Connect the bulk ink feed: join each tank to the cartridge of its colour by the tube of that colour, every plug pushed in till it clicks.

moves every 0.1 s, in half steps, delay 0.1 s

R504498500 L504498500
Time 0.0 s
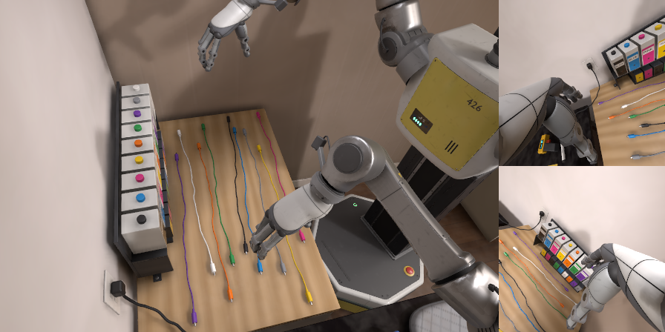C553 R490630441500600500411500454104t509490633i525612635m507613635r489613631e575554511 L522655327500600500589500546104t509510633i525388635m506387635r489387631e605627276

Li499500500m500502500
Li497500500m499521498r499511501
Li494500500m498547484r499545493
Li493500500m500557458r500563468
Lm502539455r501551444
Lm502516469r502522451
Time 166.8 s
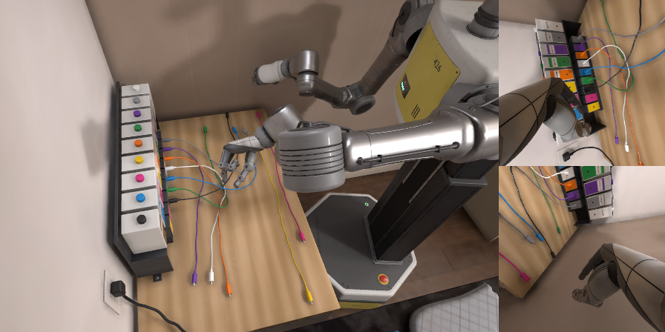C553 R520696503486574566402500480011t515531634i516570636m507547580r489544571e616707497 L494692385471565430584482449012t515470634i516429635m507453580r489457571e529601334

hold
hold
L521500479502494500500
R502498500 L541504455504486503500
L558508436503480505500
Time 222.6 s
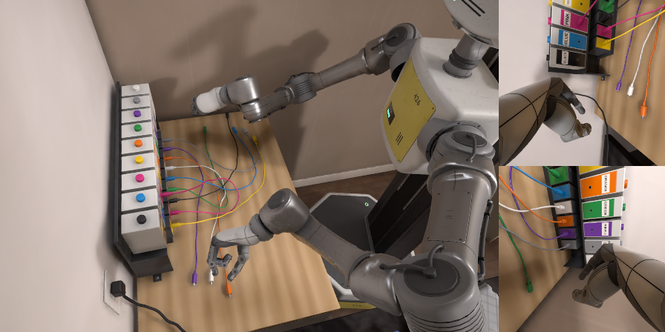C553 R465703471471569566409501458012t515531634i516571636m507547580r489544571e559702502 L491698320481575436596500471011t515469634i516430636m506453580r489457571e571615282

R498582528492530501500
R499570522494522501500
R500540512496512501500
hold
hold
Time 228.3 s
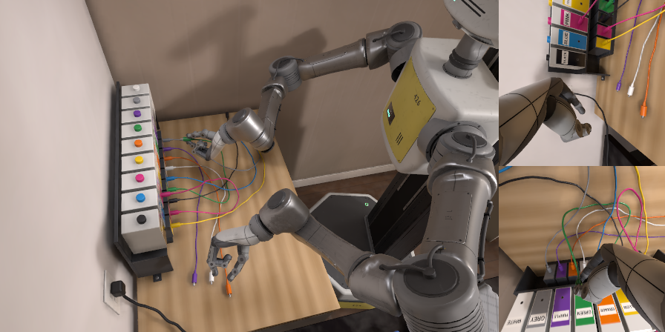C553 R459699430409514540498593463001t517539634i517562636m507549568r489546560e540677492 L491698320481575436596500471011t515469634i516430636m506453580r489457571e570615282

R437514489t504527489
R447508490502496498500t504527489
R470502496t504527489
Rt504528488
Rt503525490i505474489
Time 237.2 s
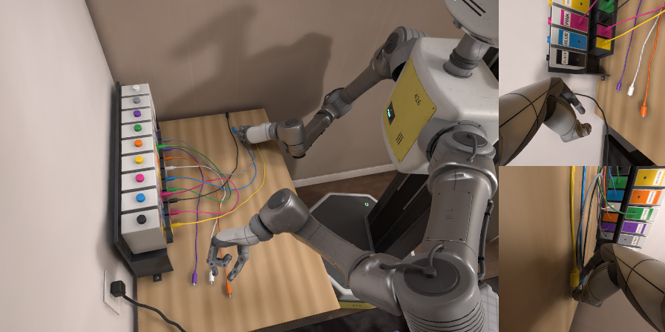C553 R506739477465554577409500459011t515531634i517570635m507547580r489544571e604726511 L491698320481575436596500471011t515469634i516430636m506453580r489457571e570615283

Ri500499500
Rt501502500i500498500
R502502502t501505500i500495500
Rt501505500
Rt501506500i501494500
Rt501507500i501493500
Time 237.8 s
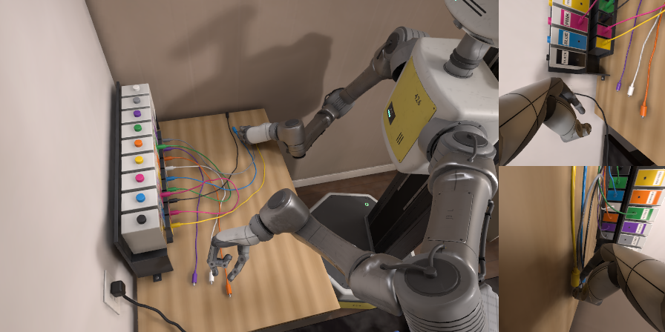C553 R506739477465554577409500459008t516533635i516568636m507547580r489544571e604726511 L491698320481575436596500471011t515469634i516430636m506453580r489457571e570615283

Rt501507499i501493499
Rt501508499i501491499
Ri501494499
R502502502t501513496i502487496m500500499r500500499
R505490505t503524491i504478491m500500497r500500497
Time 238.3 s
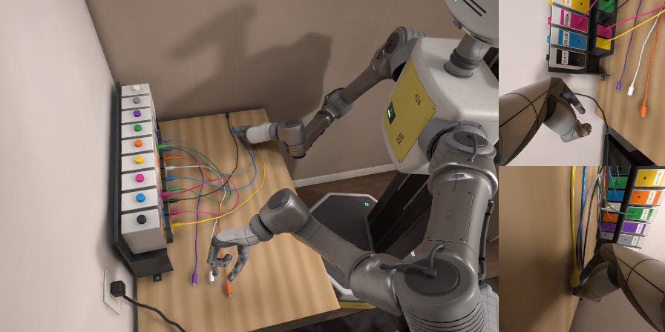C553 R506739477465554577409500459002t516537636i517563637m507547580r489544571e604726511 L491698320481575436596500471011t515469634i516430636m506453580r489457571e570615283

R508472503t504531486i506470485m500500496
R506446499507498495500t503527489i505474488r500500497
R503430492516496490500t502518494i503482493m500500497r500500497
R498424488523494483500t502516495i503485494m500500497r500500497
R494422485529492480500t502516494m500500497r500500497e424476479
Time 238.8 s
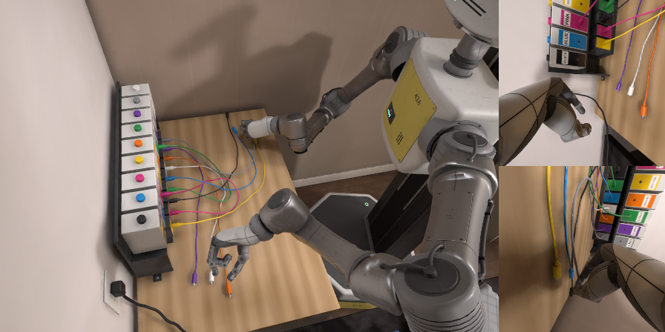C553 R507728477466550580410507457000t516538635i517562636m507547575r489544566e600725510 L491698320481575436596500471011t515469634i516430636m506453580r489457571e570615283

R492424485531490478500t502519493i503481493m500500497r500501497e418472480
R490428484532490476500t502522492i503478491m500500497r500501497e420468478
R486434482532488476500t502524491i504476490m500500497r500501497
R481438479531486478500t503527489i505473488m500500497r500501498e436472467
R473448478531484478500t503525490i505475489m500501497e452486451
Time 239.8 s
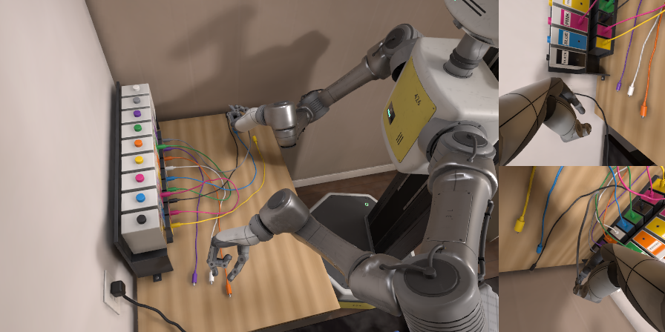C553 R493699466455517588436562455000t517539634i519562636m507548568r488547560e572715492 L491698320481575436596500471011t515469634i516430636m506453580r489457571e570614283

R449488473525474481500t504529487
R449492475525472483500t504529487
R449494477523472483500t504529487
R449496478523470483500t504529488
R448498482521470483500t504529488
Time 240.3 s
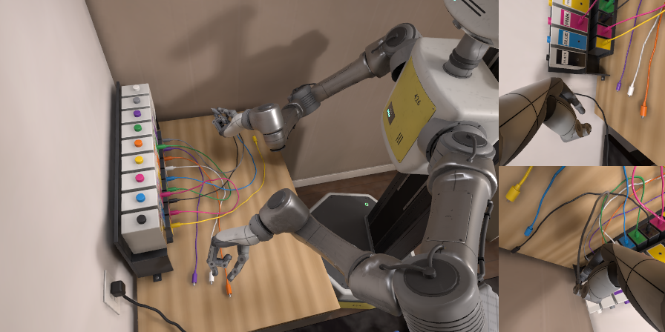C553 R479696458438506578457581460000t517539634i517562636m507548568r488547560e561707491 L491698320481575436596500471011t515469634i516430636m506453580r489457571e570615283

R448500484519468482500t504529488
R445500488519468482500t504529488
R442502494519466482500t504529488
R439506501517466482500t504529488
R438510509516466484500t504529488
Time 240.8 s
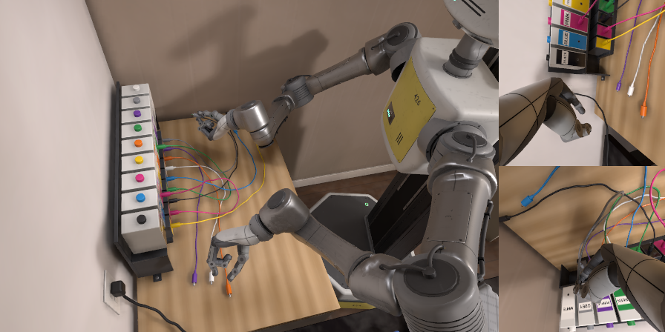C553 R464697453420504559481592467000t517539634i517562636m507548568r488547560e554698494 L491698320481575436596500471011t515469634i516430636m506453580r489457571e570614283

R437514517514466484500t504529488
R436516523514466484500t504529488
R432518523512470486500t504529488
R428518520510476487500t504529488
R432514510505486493500t504529488
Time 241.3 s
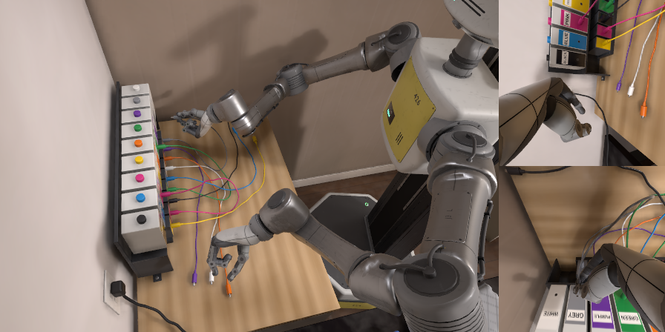C553 R446702457408510537501597477000t517539634i517562636m507548568r488547560e549689501 L491698320481575436596500471011t515469634i516430636m506453580r489457571e571614282

R443508500t504529488
R468502495t504529488
R492500499498498500500t504529488
Rt503526490i505474488
Rt502517494i503482493
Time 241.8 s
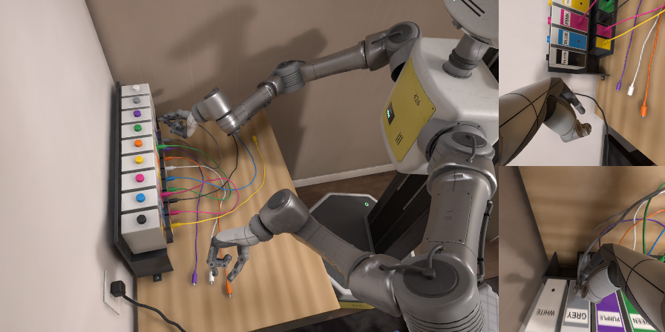C553 R436703456406512533505598479000t517539634i517562636m507548568r488547560e545684497 L491698320481575436596500471011t515469634i516430636m506453580r489457571e571614282

R502498500t502514496i503486495
R496498497t502514496
R490498497t502515496
R488498496t502515495
R490498499
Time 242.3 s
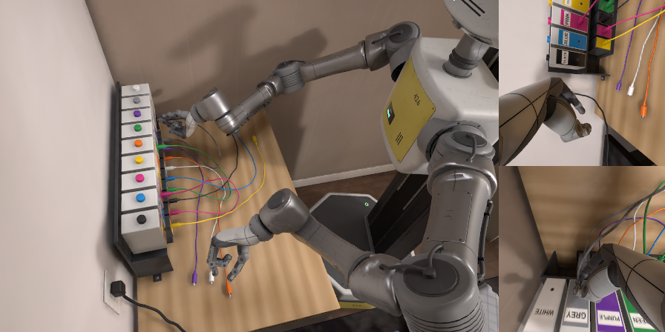C553 R434704456406512533505598479001t516538635i518562636m507548568r488547560e544684497 L491698320481575436596500471011t515469634i516430636m506453580r489457571e571614282

R490496499
R490496501t502516495i501484494
Rt503518494i502481493
R492498501t503521492i503478491
Rt503524491i504476489
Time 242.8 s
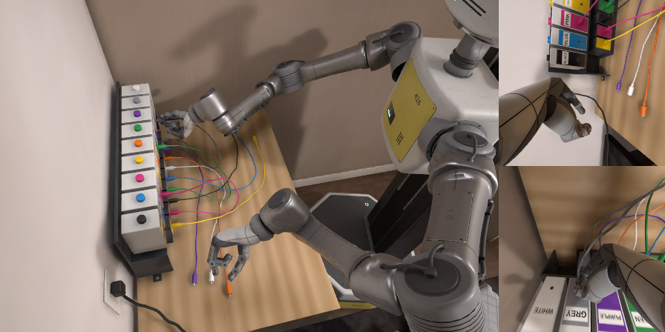C553 R433703456406512533505598479001t517538635i518562636m507548568r488547560e543682495 L491698320480575436596500471011t515469634i516430636m506453580r489457571e570614283

Rt504526490i504473488
Rt504529488i504471486
R494496501t505534484i507466482
R490496501t505536483i507464481
R488496500t505536483
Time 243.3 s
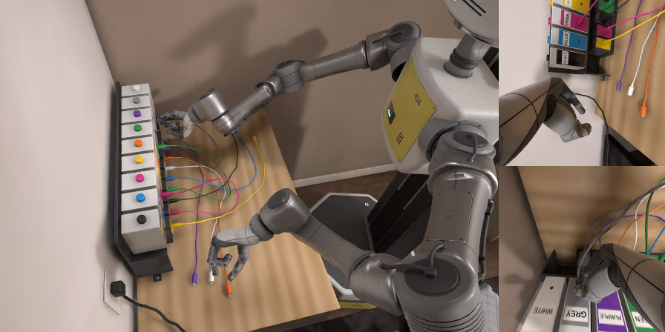C553 R433704455406512533505598479000t517539634i517562636m507548568r488547560e543682495 L491698320481575436596500471011t515469634i516430636m506453580r489457571e570615283

R486494500t505536483
R484494498t505535483
R480494497t505536482
R480494499t505536482
Rt505535483
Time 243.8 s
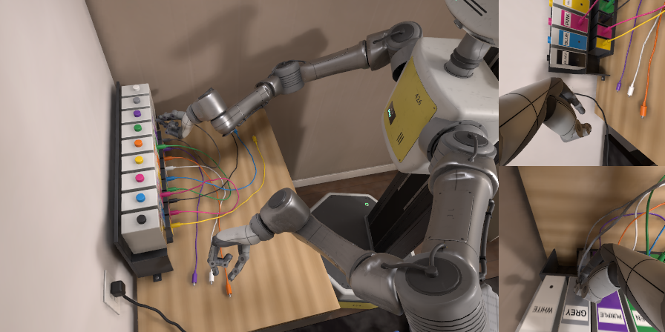C553 R432703455406512533505598479000t517540634i518563636m507548568r488547560e542682493 L491698320480575436596500471011t515469634i516430636m506453580r489457571e570615283

Rt504535483
Rt504535483i507463480
Rt504535483
R486496500t502522491i503476490
R496498501t500504499i500496499
R503502505t500499500i495501500
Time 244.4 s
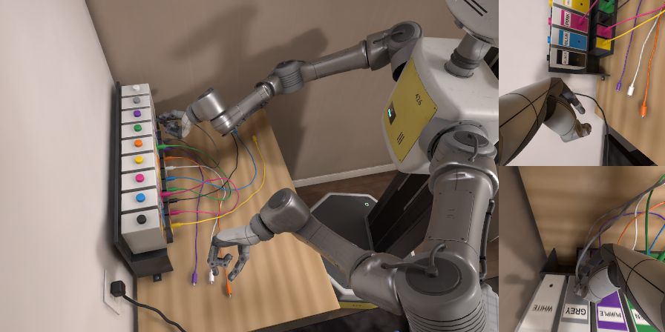C553 R431703455406512533505598479000t517540634i527562636m507548568r488547560e542681493 L491698320481575436596500471011t515469634i516430636m506453580r489457571e570615283

R509504505
Rt500500499i498500499
Rt500500499i499500499
R508498503t499497499i499503499
R514498504t499494500i499504499m500500502r500498504
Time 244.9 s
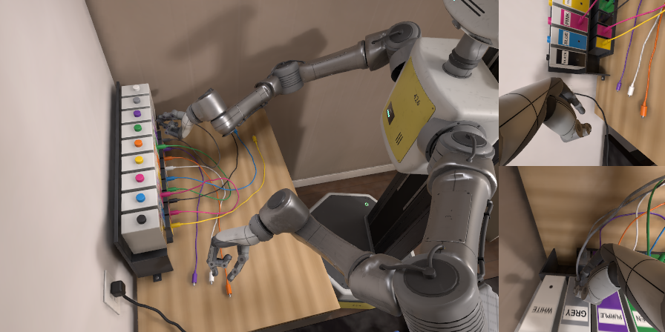C553 R431704455406512532505598479003t516538633i517566636m507548568r488547560e543682494 L491698320481575436596500471011t515469634i516430636m506453580r489457571e571614282

R521500507t499496501m500499508r501497507
R523500509i499501500m500499505r501497507
R521500509m499499508r500499506
Rm499500506r500500504
Ri500499500r500500503
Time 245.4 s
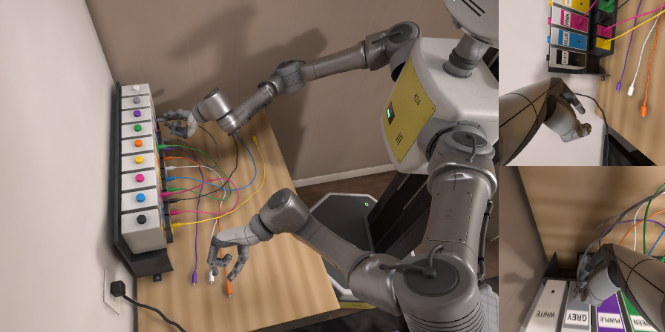C553 R436704457406512532505598479009t516533634i516569636m507547576r489544569e545684498 L491698320481575436596500471011t515469634i516430636m506453580r489457571e571614282

Rm500500502
Ri500499500m500500501
Rt500503500i500497500m500500501
Rt501505500i501495500
Rt501505500i501494500
Rt501505500i501494500
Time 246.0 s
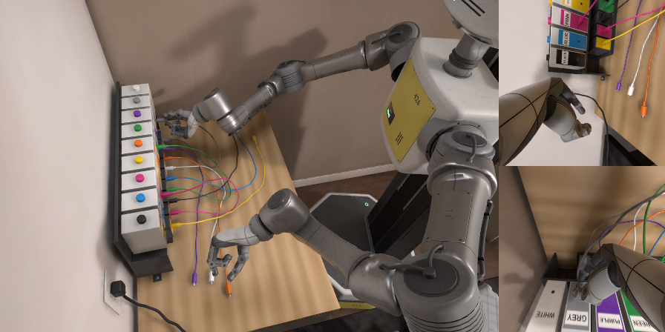C553 R436704457406512532505598479006t516535634i517567636m507547580r489544571e545684498 L491698320481575436596500471011t515469634i516430636m506453580r489457571e571614282

Rt501504500i500494500
Rt500504500i500494500
Ri500499500
Rt500504499i501495498
Rt501508497i502491496m500500497r500500497
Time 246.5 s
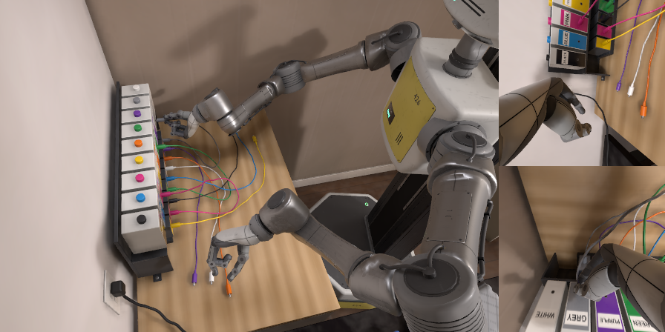C553 R436704457406512532505598479000t517540635i517560637m507547580r489544571e545684498 L491698320481575436596500471011t515469634i516430636m506453580r489457571e571614282

Rt501513496i502486495
Rt501513496m500500496r500500497
Rt501512496m500500497r500500497
Rt501512496m500500497r500500497
Rt501512496m500500497r500500497
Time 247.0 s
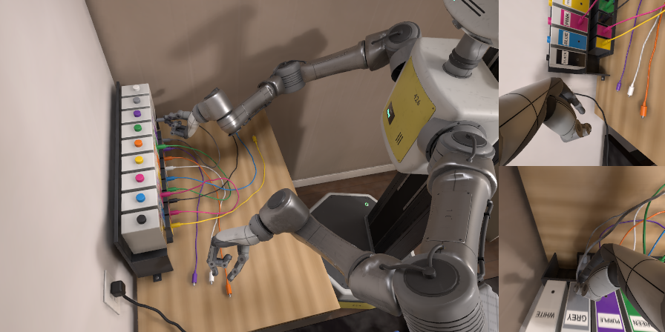C553 R436704457406512532505598479000t517541635i517559636m507547576r489544567e545684498 L491698320481575436596500471011t515469634i516430636m506453580r489457571e571614282

hold
Rt501512496m500500497r500501497
hold
R498496500t501512496m500500497r500501497
R494496499
R490494499t501512496m500501497r500501499
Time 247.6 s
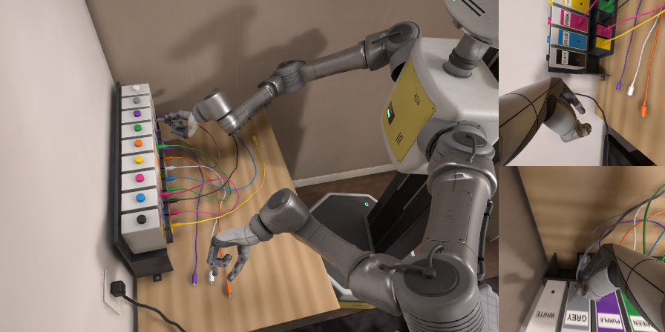C553 R436704457406512533505598479000t517542634i517559636m507547571r489545562e545684498 L491698320481575436596500471011t515469634i516430636m506453580r489457571e571614282

R490494499
R490496501
hold
R492498501
hold
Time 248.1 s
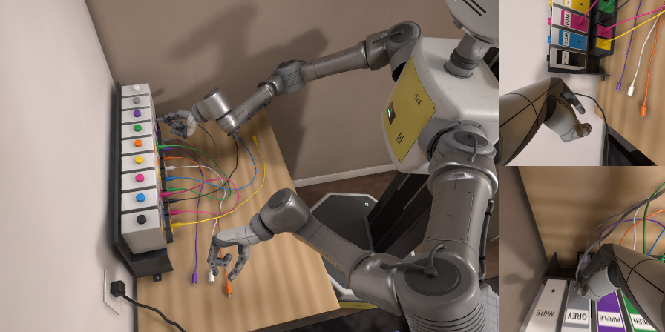C553 R435704456406512533505598479000t517542634i517559636m507548568r489546561e544684497 L491698320480575436596500471011t515469634i516430636m506453580r489457571e570615283

R490498499
R488498498
R484496498
R480496499
R478496499
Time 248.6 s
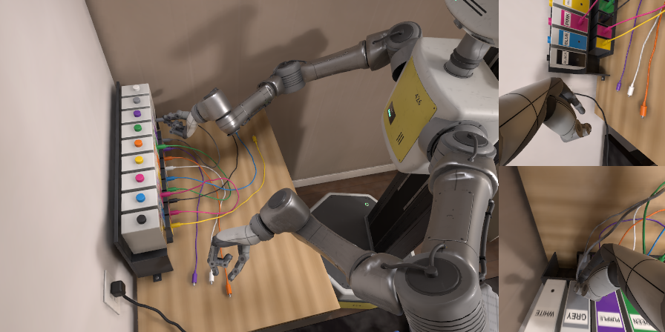C553 R435704456406512533505598479000t517542634i517559636m507548568r489546561e544683496 L491698320480575436596500471011t515469634i516430636m506453580r489457571e570615283

R476494499
R476494497t501507498i502491498m500500501
R482496499t501508497i502491497m500500502r500500501
hold
Rt501508498m500499503r500500502
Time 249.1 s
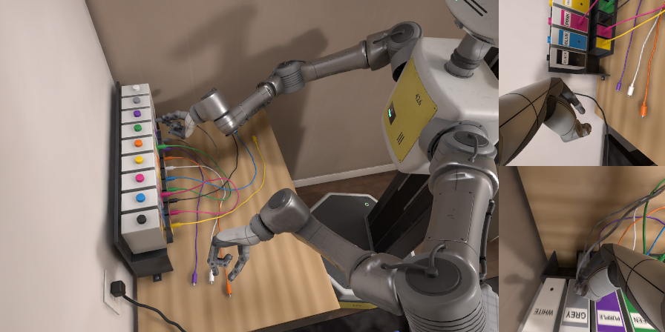C553 R434704456406512533505598479000t517541634i518559636m507548569r489546561e543683495 L491698320480575436596500471011t515469634i516430636m506453580r489457571e570615283

hold
R486496502
R492498503t501508498r500499501
R497500504
R503500505
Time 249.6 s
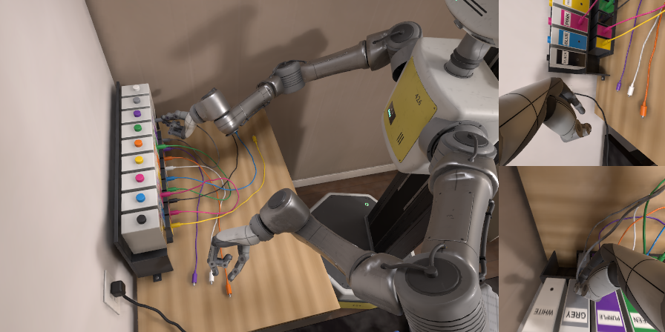C553 R434704456406512533505598479000t517541634i518559636m507547572r489545563e543683495 L491698320481575436596500471011t515469634i516430636m506453580r489457571e570615283

R505500505
R505500505t501510497i501490497
Rt501512496i501489496m500500499r500501499
Rt501513496i501488496m500501498r500501498
Rt502514496m500501497
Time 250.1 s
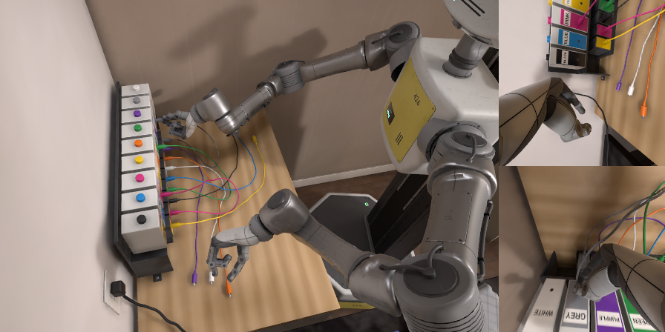C553 R435704456406512532505598479000t517540635i518558636m507547572r489545563e544684497 L491698320481575436596500471011t515469634i516430636m506453580r489457571e570614282

Rt501512496i502489496m500500499
R502500502t501505498i501497498m500500502r500499503
R500500502t499496499i499507499m500499507r500499506
Rt499491500i499512500m500499505r500500507
R506496501t498491499i498513500m500500503r500499506
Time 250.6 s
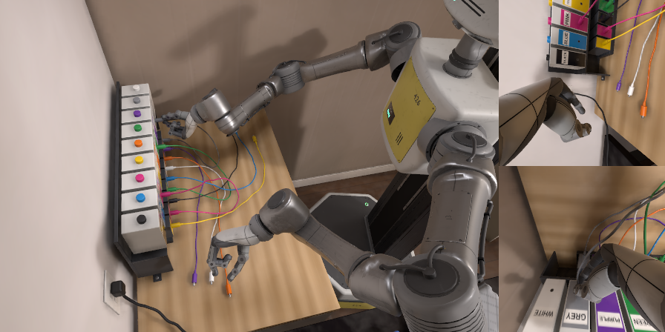C553 R434704456406512533505598479000t516538634i517561635m507547574r489545566e544684497 L491698320481575436596500471011t515469634i516430636m506453580r489457571e571614282

R521492497t499494500i499507501m500500502r500499504
R538488491498502500500t500498500m500500502
R555484484494506501500m500500502
R563480481489512505500t500501500m500500502
R569484486481520507500m500500502e525540493
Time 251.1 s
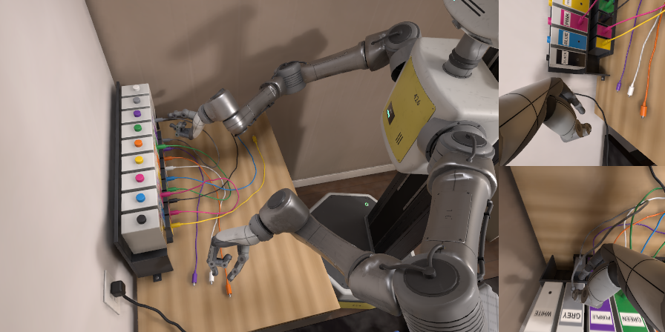C553 R443702453407512534504597476013t515530634i516571636m507547578r489544571e546686498 L491698320481575436596500471011t515469634i516430636m506453580r489457571e571614282

R568488492474526510500m500500502
R565492497472528512500
R561492501472530512500
R558494504472530510500
R556496506472530510500
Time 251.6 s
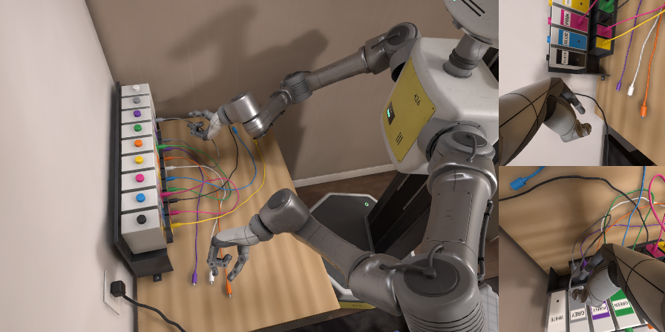C553 R458700452414514549490590458012t515531634i516571636m507547580r489544571e553696497 L491698320481575436596500471011t515469634i516430636m506453580r489457571e571614282

R553496510472528510500
R551496509472528512500
R551496511474530512500
R549498509474530510500
R547498511472528510500
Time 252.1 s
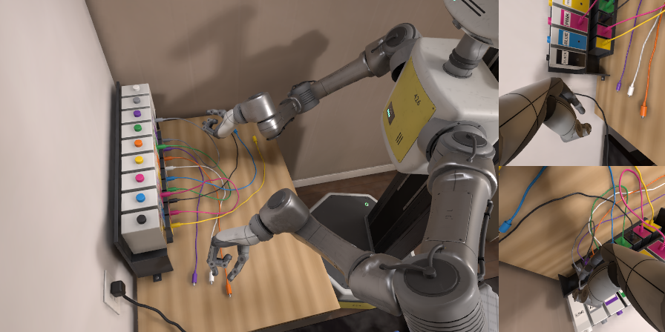C553 R473699455429521567467574441012t515531634i516571636m507547580r489544571e561706494 L491698320481575436596500471011t515469634i516430636m506453580r489457571e571615282

R547498513472528510500
R549498513472530512500
R549500513474530510500
R547502513474528510500
R544504514474528510500
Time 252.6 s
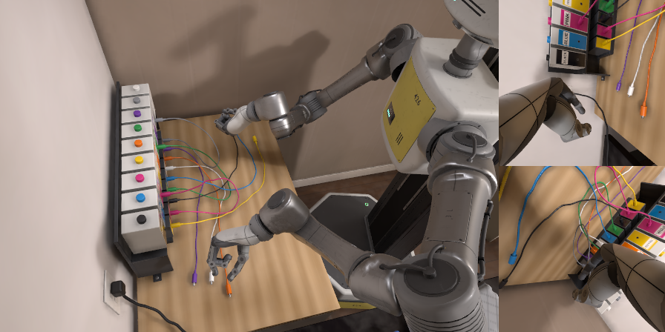C553 R484700458442532575448556436012t515531634i516571636m507547580r489544571e569714489 L491698320481575436596500471011t515469634i516430636m506453580r489457571e570615283

R547504513472530512500
R547508513472530510500
R546512515472528510500
R546516515474528510500
R544520514474528510500
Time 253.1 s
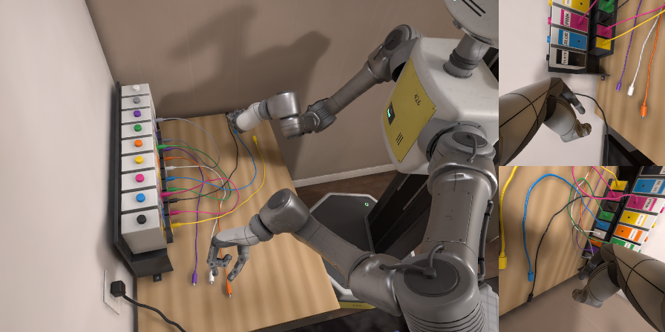C553 R496702461458547578428535440012t515531634i516571636m507547580r489544571e579721484 L491698320481575436596500471011t515469634i516430636m506453580r489457571e570615283

R542524514472530510500
R540532514472530510500
R540536514474528510500
R538542514474528510500
R540546516472528510500
